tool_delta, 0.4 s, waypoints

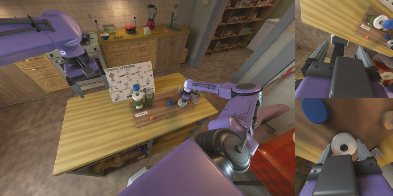R 313 688 542, 0 100 0, 32 0 95, 76. L -224 293 300, 0 100 0, 84 0 54, 94. Base. Camera 718, 0 76 65, 100 0 0

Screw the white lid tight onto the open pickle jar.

R523490390500499452490 L500500500500500500500 B500500500
